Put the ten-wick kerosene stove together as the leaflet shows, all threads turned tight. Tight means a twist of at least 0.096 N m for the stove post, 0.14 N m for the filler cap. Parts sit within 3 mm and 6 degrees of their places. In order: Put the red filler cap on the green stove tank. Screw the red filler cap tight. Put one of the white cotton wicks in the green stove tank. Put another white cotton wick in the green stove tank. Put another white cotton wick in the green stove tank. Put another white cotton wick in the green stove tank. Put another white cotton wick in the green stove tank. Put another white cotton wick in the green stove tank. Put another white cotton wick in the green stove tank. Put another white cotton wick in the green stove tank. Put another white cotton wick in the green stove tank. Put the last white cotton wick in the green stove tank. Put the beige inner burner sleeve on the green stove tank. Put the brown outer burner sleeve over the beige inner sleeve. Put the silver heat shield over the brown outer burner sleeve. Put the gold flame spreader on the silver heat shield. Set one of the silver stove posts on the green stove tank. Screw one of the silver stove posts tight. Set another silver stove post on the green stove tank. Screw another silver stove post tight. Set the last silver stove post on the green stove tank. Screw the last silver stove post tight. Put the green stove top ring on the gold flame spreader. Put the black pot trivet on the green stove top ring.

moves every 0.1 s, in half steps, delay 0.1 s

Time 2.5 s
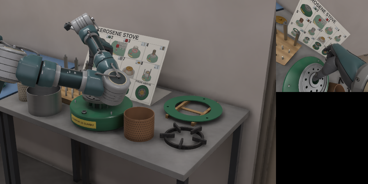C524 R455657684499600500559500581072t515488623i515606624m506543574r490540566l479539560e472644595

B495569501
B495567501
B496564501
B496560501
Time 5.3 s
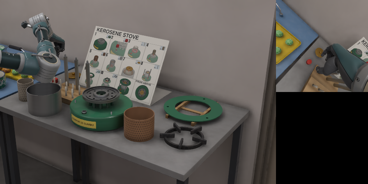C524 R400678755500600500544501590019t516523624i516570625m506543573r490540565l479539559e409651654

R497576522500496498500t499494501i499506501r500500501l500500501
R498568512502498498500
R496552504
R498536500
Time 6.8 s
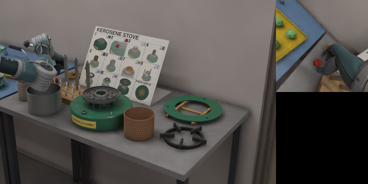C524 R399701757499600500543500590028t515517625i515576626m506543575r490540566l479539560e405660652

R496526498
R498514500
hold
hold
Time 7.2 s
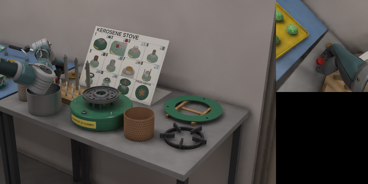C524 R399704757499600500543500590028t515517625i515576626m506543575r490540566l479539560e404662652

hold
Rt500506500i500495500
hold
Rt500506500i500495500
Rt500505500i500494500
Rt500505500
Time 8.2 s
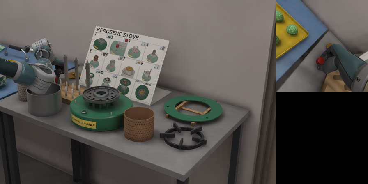C524 R399704757499600500543500590015t515526625i515568626m506543574r490540566l478539559e404662652

Rt501512497i501488497
Rm500500497r500500497l501501497
Rt501513497i502488497m500500497r500500497
Rm500500497r500500497l500500498
Rm500500497r500500497l500500498
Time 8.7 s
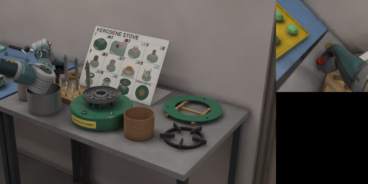C524 R399704757499600500543500590013t515527624i515566626m506543570r490540562l479540556e404662652

hold
R498492498t501512497m500500497r500501497l500501498
R498476498
R498456498m500500497l500501498
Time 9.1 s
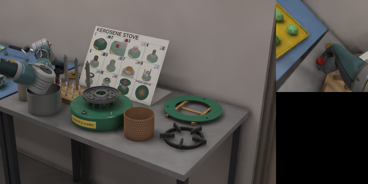C524 R399703757499600500543500590013t515527624i516566626m506544566r491541558l479541553e404661652

R498436496m500501497r499501498e516470503
R502420492500504498500
R505406486500506500500
R507402474500510500500m500501499r500502499l500501499
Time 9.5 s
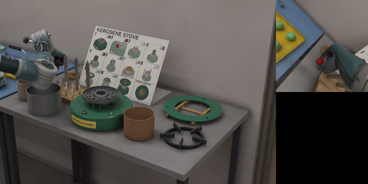C524 R399688756500600500544500590014t515527624i516566626m506544563r490541556l478541552e408654652

R513404464498514500500
R518410455498518500500
R522418443500522500500e527462477
R525430431500526500500
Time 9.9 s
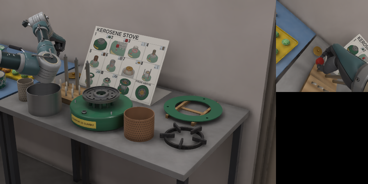C524 R403668747499600500554500584014t515527624i516566626m506545562r490543556l478542551e413647649

R529442423498530500500
R533454415498534500500
R536466409498536500500
R538478405498536500500
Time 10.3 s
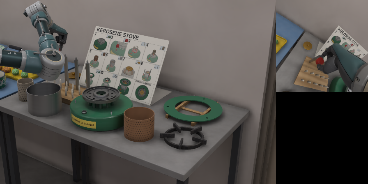C524 R410656730500600501572500569014t515527624i516566626m506545562r490543556l478542551e418643639

R538488405500536500500e525480429
R538498405498538500500e529460417
R536504405498538500500e523454419
R536508407498536500500e517460413
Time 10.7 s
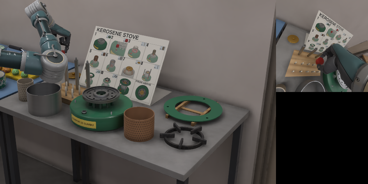C524 R419653710500600500588500547014t515527624i516566626m506545562r490543556l478542551e424636622

R536512405498536500500e509472416
R538516405498538500500e501488422
R536518409500536500500e495494426
R536516411500536500500e493490424
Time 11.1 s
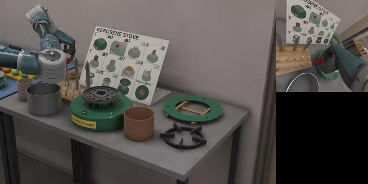C524 R427656690500600500598500521014t515527624i516566626m506545562r490543556l478542551e424633605

R534518411498534500500
R533520413498534500500
R531520417500532500500
R531520419500532500500
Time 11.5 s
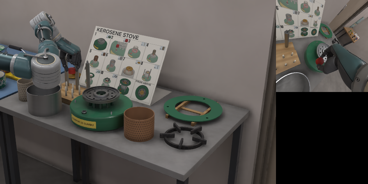C524 R435660671500600500600500495014t515527624i516566626m506545562r490543556l478542551e421630589

R529522421498532500500
R529526425498530500500
R527528429500528500500
R527530433500526500500
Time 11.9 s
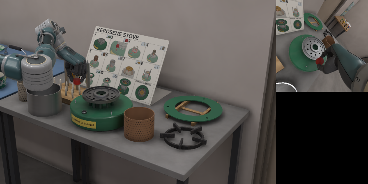C524 R442665654499600500596501473014t515527624i516566626m506545562r490543556l478542551e417625576

R524534439498524498500
R520542449498520498500
R513550462500516500500
R507548476500510500500
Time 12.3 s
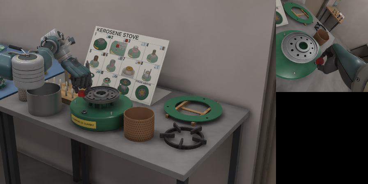C524 R448673641500600500590500457014t515527624i516566626m506545562r490543556l478542551e413621569

R500538492
R498524498
hold
hold
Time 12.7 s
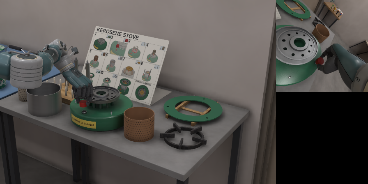C524 R448681639500600500589500455014t515527624i516566626m506545562r490543556l478542551e413621569

hold
Rt502511498
hold
hold
R498504500502500500500
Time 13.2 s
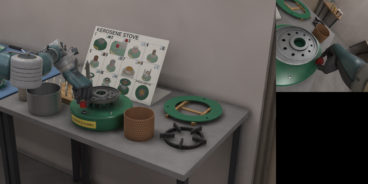C524 R448680639500600500589500455014t516527625i516566626m506545562r490543556l478542551e413621569

R500508498
R500510496504500498500
R500510496
R498510496502500498500
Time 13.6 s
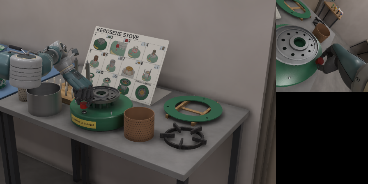C524 R449682639501600502589500455014t516527625i516566626m506545562r490543556l478542551e412620567

R498512500
R498512500
R498512500
R498512500
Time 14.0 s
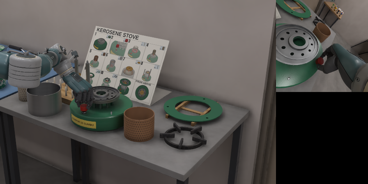C524 R449684639501600503589500455014t516527625i516566626m506545562r490543556l478542551e412621567

R498512502
R498512502
R498512500
R498500500
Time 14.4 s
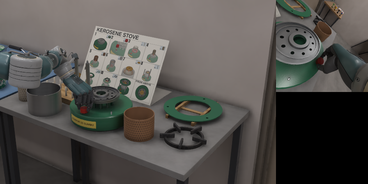C524 R449687639501600503589500455014t516527625i515566626m506545562r490543556l478542551e412621568

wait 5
Rt501513497
Rt500502499i500498499m500500502r500500501l500500501
Rt500495500i500505500r500499502l500499502
Rt497496500i503504500m500500503r500499503
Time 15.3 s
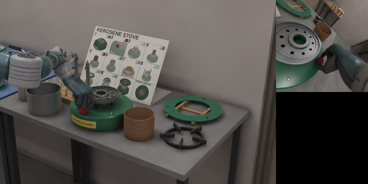C524 R449686639501600503589500455015t516526625i515567625m506545563r490543556l478542551e412621568

Rt490498500i509501500l501499502
Rt485504500i514496500m500500502r500500502
Rt485507500i514493500m500500502l501500501
Rt492509500i508492500r500500501l500500501
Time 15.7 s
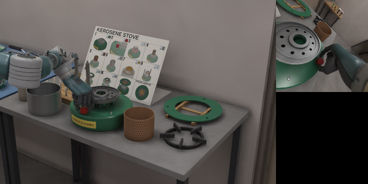C524 R449686639501600503589500455016t503525625i528567626m506545566r490542559l478541553e412621568

Rt502510500i500490499r500500501l500500501
Rt509513499i494488497m500500501
Rt510512499i492488497r500500501
Rt511507499i494491497l500500501
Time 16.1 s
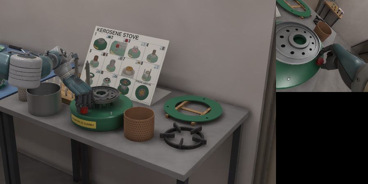C524 R449686639501600503589500455003t501534625i531559625m506545568r490542560l478541554e412621568

Rt511507499i494492497
Rt512507498i493492496m500500501
Rt512508498i492492496
Rt513509497i493491496
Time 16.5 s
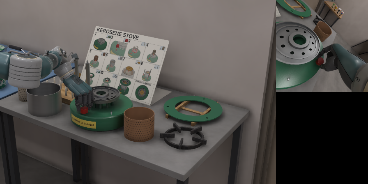C524 R449686639501600503589500455007t503531625i528561626m506545568r490542561l478541555e412621568

Rt512511497i493490496
Rt512512496i494489496r500500501
Rt510513496
Rt508514496i498487497
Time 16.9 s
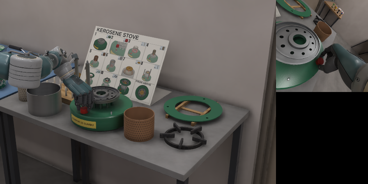C524 R449687638501600503589500455014t513527625i517565626m506545569r490542561l478541555e412621568

Rt503499500i498502500
Rt502496500i498505500
Rt500496500i500504500
Rt493498500i506502500
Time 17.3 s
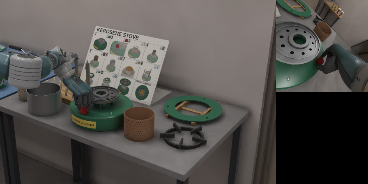C524 R449686639501600503589500455018t517524625i515569626m506545569r490542562l478541555e412621568

Rt486502500i513498500
Rt483507500i516494500
Rt488509500i512492500
Rt497510499i504491499
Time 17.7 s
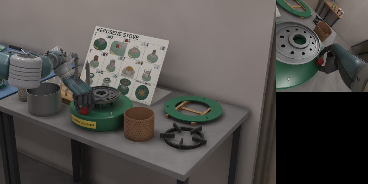C524 R449686639501600503589500455014t501527625i530566626m506545569r490542562l478541555e412621568

Rt506512499i496489498
Rt510512499i493487497
Rt511508500i494491498
Rt511507499i494492497
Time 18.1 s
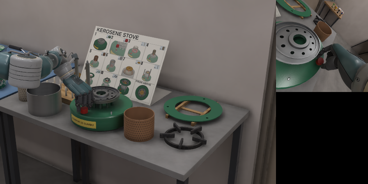C524 R449686639501600503589500455004t501534625i531559626m506545569r490542562l478541555e412621568

Rt511507499i493492497
Rt512508498i493492496
Rt513509498i493491496
Rt513510497i492491496
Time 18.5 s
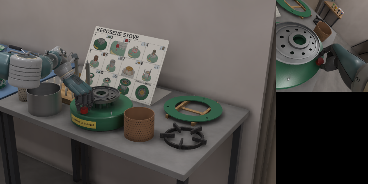C524 R449686639501600503589500455009t505530625i526562626m506545569r490542562l478541555e412621568

Rt513511496i493490496
Rt512513496i494488496
hold
Rt503500500i497501500
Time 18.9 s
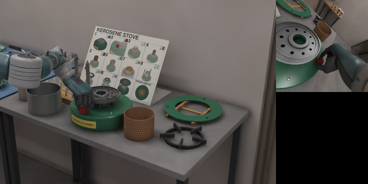C524 R449687638501600502589500455014t515527625i517565626m506545569r490542562l478541555e412621568

Rt502497500i499504500
Rt501496500i499505500
Rt496497500i503503500
Rt488500500i510500500
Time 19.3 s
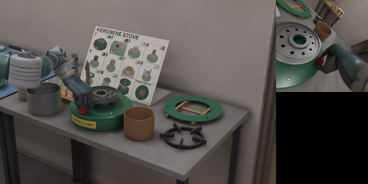C524 R449686639501600503589500455019t517524625i515570626m506545569r490542562l478541555e412621568

Rt483505500i515495500
Rt485508500i515492500
Rt493509499i507491499
Rt503511499i499490498
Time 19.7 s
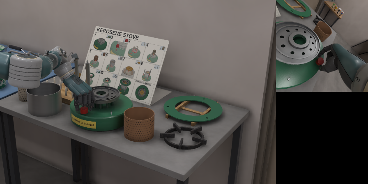C524 R449686639501600503589500455012t499528625i532564626m506545569r490542562l478541555e412621568

Rt509513499i493488497
Rt511508500i493490498
Rt511507500i494492498
Rt511507499i494492497
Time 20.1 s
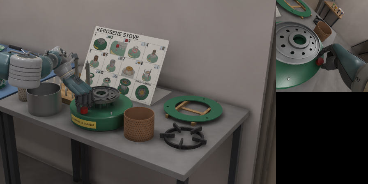C524 R449686639501600503589500455004t502533625i529559626m506545569r490542562l478541555e412621568

Rt511508498i494492496
Rt512509497i493492496
Rt513510497i493491496
Rt513511496i493490496
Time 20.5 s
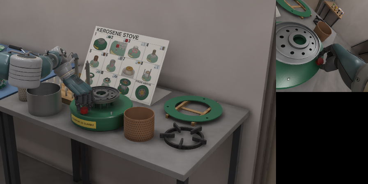C524 R449686639501600503589500455010t507529625i525563626m506545569r490542562l478541555e412621568

Rt512512496i494489496
Ri496488496
Rt504500500i496501500
Rt503498500i498503500
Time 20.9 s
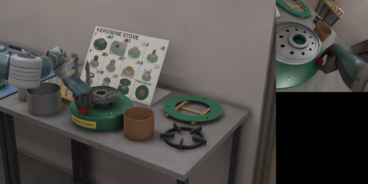C524 R449687638501600502589500455014t516527625i516565625m506545569r490542562l478541555e412621568

Rt502496500i499505500
Rt499497500i501503500
Rt491499500i507501500
Rt485503500i514497500
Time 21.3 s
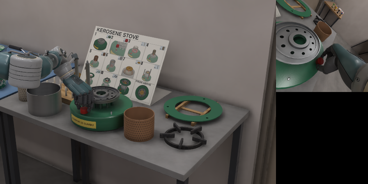C524 R449686639501600503589500455020t516523625i516570626m506545569r490542562l478541555e412621568

Rt483507500i516493500
Rt489509500i510492500
Rt498510499i501490499
Rt507513499i494488498
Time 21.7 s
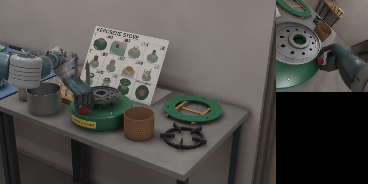C524 R449686639501600503589500455009t498530625i533563626m506545569r490542562l478541555e412621568

Rt510512499i492488497
Rt511507500i494491497
Ri495492497
Rt512507498i494492496
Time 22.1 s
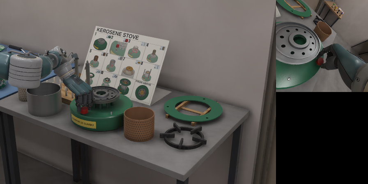C524 R449686639501600503589500455005t501533625i529560626m506545569r490542562l478541555e412621568

Rt512508498i493492496
Rt513509497i492491496
Rt513510497i493490496
Rt513512496i494489496
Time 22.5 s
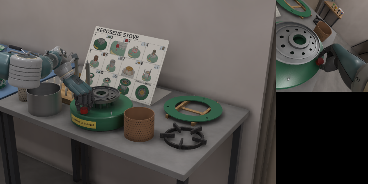C524 R449686639501600503589500455011t507529625i522564626m506545569r490542562l478541555e412621568

Rt511513496i496488496
Rt509514496
Rt504499500i498502500
Rt502496500i498505500
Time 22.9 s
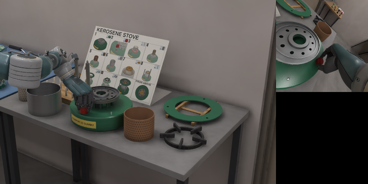C524 R449687638501600502589500455014t516527625i516566625m506545569r490542562l478541555e412621567

hold
Rt495498500i505502500
Rt487501500i512499500
Rt483506500i516494500
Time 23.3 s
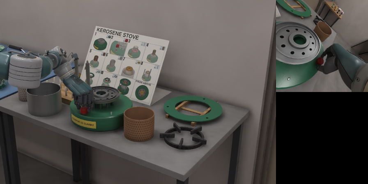C524 R449686639501600503589500455020t514523625i518570626m506545569r490542562l478541555e412621568

Rt485508500i513493500
Rt495509499i505491499
Rt505512499i497489498
Rt510513499i493487497
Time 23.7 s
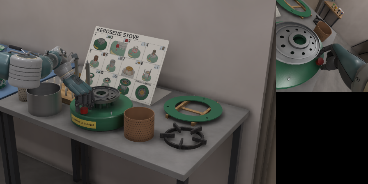C524 R449686639501600503589500455006t499532625i532561625m506545569r490542562l478541555e412621568

Rt511508500i494491498
Ri494492497
Rt511507499i493492497
Rt512508498i493492496
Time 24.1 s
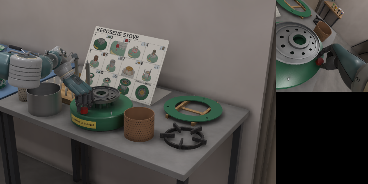C524 R449686639501600503589500455005t502533625i529560626m506545569r490542562l478541555e412621568

Rt513508497i493491496
Rt513510497i493491496
Rt513511496i493490496
Rt511513496i494489496
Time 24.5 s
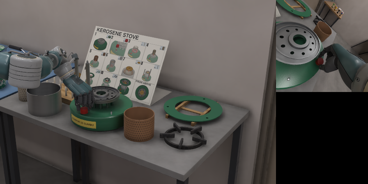C524 R449686638501600503589500455012t509528625i522564626m506545569r490542562l478541555e412621568

Rt509514496i496488497
Rt504500500i497501500
Rt502497500i498504500
Rt501496500i499505500
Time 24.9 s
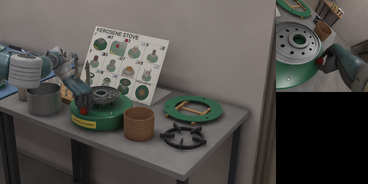C524 R449686638501600502589500455015t517526625i515567626m506545569r490542562l478541555e412621568

Rt497497500i502503500
Rt490499500i509500500
Rt484504500i515496500
Rt484508500i516493500
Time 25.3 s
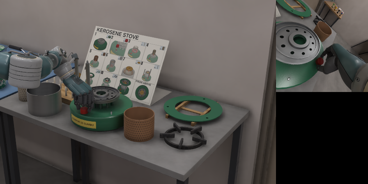C524 R449686639501600503589500455020t510523625i521570626m506545569r490542562l478541555e412621568

Rt491509500i509492500
Rt501511499i500490498
Rt508513499i493487497
Rt510512498i492488496
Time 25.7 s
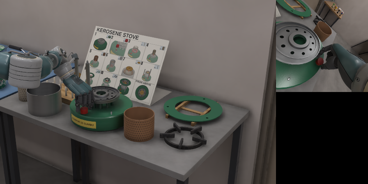C524 R449686639501600503589500455004t500534625i531559625m506545569r490542562l478541555e412621568

Rt511507500i494491498
Rt511507499i494492497
Rt512507499i494492497
Rt512508498i493492496
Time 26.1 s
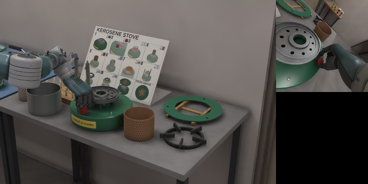C524 R449686639501600503589500455006t503532625i528561626m506545569r490542562l478541555e412621568

Rt513509497i493491496
Rt513511496i493490496
Rt512512496i494489496
Rt511513496i496488496
